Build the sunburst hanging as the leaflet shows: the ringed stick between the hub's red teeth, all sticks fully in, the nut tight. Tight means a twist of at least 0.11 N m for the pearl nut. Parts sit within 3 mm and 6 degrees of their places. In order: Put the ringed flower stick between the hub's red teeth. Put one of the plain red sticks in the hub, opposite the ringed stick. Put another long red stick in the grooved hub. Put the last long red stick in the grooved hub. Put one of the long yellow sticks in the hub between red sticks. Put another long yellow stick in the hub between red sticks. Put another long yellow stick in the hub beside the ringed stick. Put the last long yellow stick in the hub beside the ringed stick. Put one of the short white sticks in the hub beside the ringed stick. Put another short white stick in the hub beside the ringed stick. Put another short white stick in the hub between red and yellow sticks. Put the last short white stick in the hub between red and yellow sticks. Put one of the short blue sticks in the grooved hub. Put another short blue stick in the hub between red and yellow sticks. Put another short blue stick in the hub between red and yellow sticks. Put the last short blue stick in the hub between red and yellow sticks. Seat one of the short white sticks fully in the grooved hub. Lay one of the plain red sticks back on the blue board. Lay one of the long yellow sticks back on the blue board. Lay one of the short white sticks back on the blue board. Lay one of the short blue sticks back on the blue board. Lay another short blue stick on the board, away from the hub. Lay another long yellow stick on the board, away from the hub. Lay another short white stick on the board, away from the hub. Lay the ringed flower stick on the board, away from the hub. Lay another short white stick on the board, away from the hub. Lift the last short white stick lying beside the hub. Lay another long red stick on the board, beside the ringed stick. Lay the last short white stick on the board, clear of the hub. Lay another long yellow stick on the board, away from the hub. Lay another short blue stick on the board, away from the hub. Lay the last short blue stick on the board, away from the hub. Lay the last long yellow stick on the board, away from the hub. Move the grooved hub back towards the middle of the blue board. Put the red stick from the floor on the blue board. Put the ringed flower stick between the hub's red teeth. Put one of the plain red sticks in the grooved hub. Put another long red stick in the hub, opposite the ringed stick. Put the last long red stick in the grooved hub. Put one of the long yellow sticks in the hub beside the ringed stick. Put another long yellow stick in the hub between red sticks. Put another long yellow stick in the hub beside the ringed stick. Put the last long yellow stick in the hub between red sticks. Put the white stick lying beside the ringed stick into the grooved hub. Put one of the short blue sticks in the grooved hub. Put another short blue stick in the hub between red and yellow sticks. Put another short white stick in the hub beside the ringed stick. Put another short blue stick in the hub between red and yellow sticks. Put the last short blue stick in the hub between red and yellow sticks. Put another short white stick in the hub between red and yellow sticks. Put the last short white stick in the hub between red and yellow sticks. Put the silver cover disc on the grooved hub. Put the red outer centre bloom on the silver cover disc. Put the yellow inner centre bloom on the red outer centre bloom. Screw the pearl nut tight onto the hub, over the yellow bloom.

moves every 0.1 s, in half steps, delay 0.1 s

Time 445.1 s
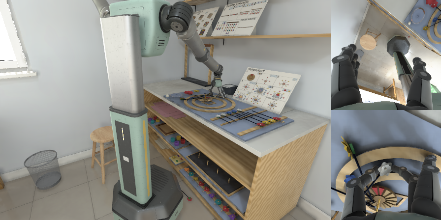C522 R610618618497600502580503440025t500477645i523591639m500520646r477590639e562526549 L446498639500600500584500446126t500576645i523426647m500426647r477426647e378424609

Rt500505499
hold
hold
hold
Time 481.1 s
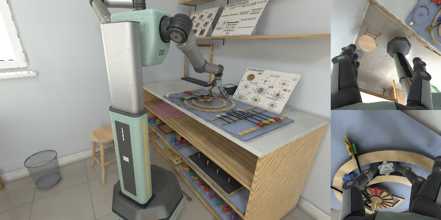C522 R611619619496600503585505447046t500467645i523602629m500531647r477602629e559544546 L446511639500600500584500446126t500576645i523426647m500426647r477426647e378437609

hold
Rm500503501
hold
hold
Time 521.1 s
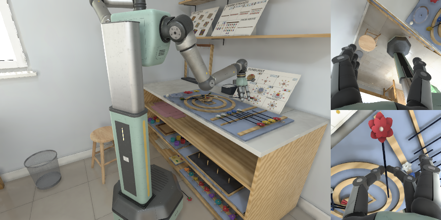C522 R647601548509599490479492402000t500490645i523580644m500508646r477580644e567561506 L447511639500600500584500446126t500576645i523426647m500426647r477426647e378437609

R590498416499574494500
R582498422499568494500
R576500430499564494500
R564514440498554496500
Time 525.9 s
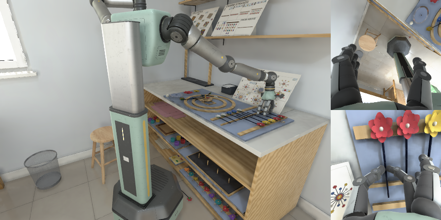C522 R677618521505598479411495454000t500490645i523580644m500508646r477580644e590537511 L447511639500600500584500446126t500576645i523426647m500426647r477426647e378437609

hold
hold
hold
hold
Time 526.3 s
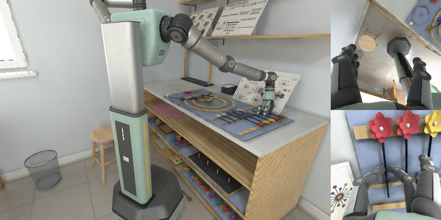C522 R677618521505598479411495454000t500490645i523580644m500508646r477580644e590537511 L447511639500600500584500446126t500576645i523426647m500426647r477426647e378437609

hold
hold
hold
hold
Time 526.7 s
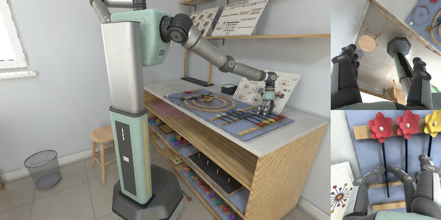C522 R677618521505598479411495454000t500490645i523580644m500508646r477580644e590537511 L447511639500600500584500446126t500576645i523426647m500426647r477426647e378437609

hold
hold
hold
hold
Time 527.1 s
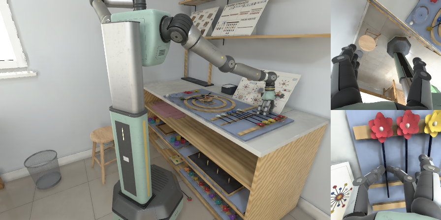C522 R677618521505598479411495454000t500490645i523580644m500508646r477580644e590537511 L447511639500600500584500446126t500576645i523426647m500426647r477426647e378437609

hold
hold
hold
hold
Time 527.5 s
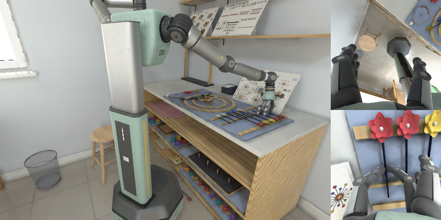C522 R677618521505598479411495454000t500490645i523580644m500508646r477580644e590537511 L447511639500600500584500446126t500576645i523426647m500426647r477426647e378437609

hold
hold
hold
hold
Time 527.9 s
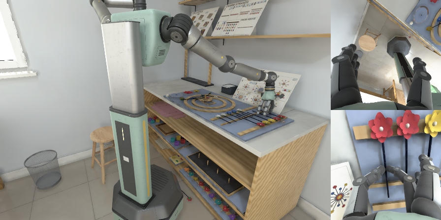C522 R677618521505598479411495454000t500490645i523580644m500508646r477580644e590537511 L447511639500600500584500446126t500576645i523426647m500426647r477426647e378437609

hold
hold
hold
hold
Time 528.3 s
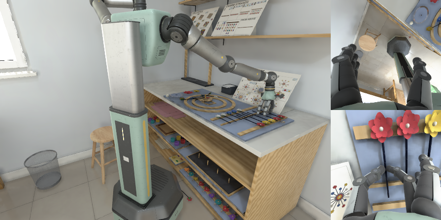C522 R677618521505598479411495454000t500490645i523580644m500508646r477580644e590537511 L447511639500600500584500446126t500576645i523426647m500426647r477426647e378437609

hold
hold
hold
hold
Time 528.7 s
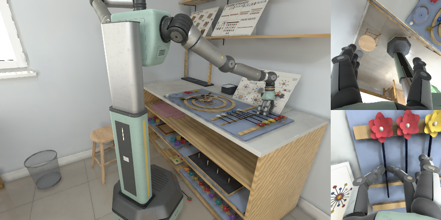C522 R677618521505598479411495454000t500490645i523580644m500508646r477580644e590537511 L447511639500600500584500446126t500576645i523426647m500426647r477426647e378437609

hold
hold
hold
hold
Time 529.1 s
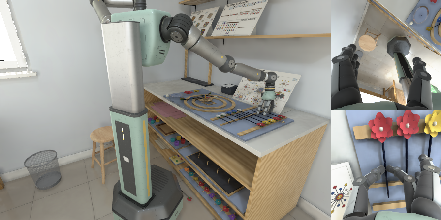C522 R677618521505598479411495454000t500490645i523580644m500508646r477580644e590537511 L447511639500600500584500446126t500576645i523426647m500426647r477426647e378437609

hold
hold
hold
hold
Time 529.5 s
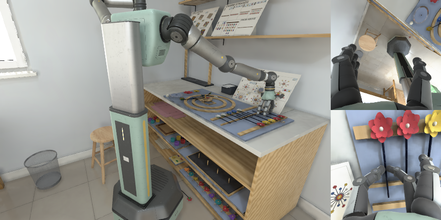C522 R677618521505598479411495454000t500490645i523580644m500508646r477580644e590537511 L447511639500600500584500446126t500576645i523426647m500426647r477426647e378437609

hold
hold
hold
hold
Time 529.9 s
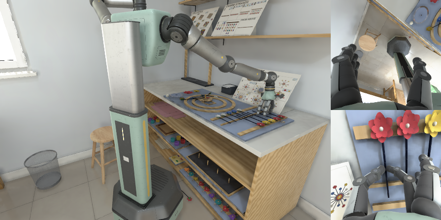C522 R677618521505598479411495454000t500490645i523580644m500508646r477580644e590537511 L447511639500600500584500446126t500576645i523426647m500426647r477426647e378437609

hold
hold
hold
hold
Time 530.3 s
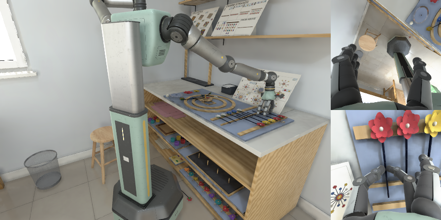C522 R677618521505598479411495454000t500490645i523580644m500508646r477580644e590537511 L447511639500600500584500446126t500576645i523426647m500426647r477426647e378437609

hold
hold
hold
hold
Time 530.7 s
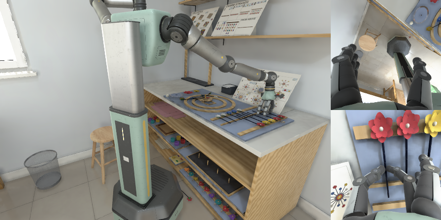C522 R677618521505598479411495454000t500490645i523580644m500508646r477580644e590537511 L447511639500600500584500446126t500576645i523426647m500426647r477426647e378437609

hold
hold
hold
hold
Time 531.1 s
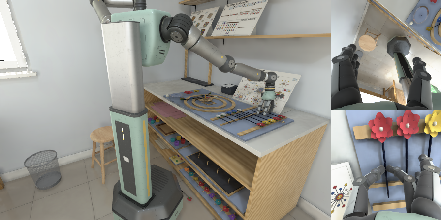C522 R677618521505598479411495454000t500490645i523580644m500508646r477580644e590537511 L447511639500600500584500446126t500576645i523426647m500426647r477426647e378437609

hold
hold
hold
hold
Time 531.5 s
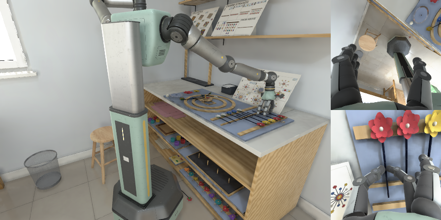C522 R677618521505598479411495454000t500490645i523580644m500508646r477580644e590537511 L447511639500600500584500446126t500576645i523426647m500426647r477426647e378437609

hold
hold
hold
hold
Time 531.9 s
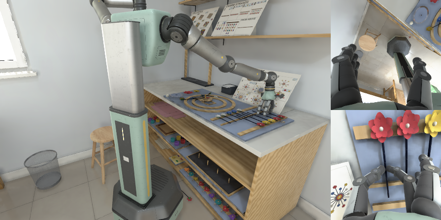C522 R677618521505598479411495454000t500490645i523580644m500508646r477580644e590537511 L447511639500600500584500446126t500576645i523426647m500426647r477426647e378437609

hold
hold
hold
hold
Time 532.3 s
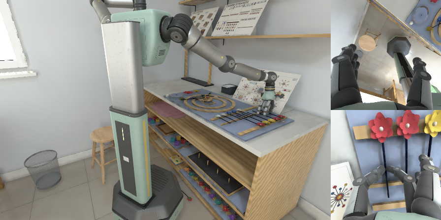C522 R677618521505598479411495454000t500490645i523580644m500508646r477580644e590537511 L447511639500600500584500446126t500576645i523426647m500426647r477426647e378437609

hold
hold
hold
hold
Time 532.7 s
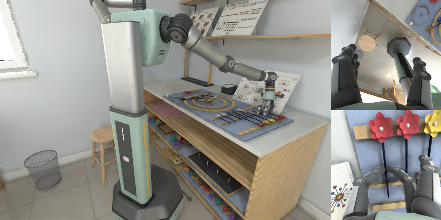C522 R677618521505598479411495454000t500490645i523580644m500508646r477580644e590537511 L447511639500600500584500446126t500576645i523426647m500426647r477426647e378437609

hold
Rt500506498i500499500r500499500
Rt500503499m500496498
Rt500499500i500501500m500501500r500501500
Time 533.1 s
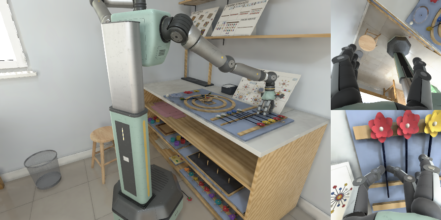C522 R677618521505598479411495454001t500489645i523579645m500508646r477579645e590537511 L447511639500600500584500446126t500576645i523426647m500426647r477426647e378437609

Ri500501500r500501500
Rt500499500
Rt500499500m500501500
Rt500498500m500502500
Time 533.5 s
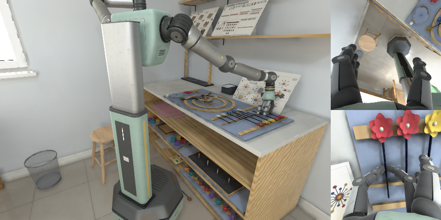C522 R677618521505598479411495454004t500488645i523580645m500509647r477581644e590537511 L447511639500600500584500446126t500576645i523426647m500426647r477426647e378437609

Rt500494500i500504498m500506500r500504498
Rt500491500i500512493m500509500r500511493
Rt500488500i500516490m500512500r500516490
Rt500487500i500514490m500513500r500515490
